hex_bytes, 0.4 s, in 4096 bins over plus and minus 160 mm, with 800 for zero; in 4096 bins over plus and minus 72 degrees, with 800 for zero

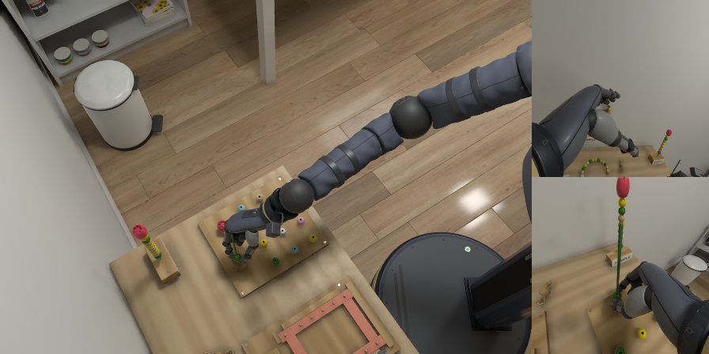R -98 1081 330, -17 84 -52, -95 1 32, 7, tips 16 30 124, 16 61 126, 7 44 68, -10 41 61, -21 40 55. L 116 744 39, -75 38 55, 67 42 61, 96, tips 15 12 123, 21 -106 124, 4 -106 125, -13 -107 122, -28 -104 102. Base. Camera 1154, -3 90 44, 100 3 0

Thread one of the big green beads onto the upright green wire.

7EB8007FA800800800FFF8067CD80B7F683480E800800800800800800800800800800800800800800800000800800800800800800800800800800800800800800800800800800
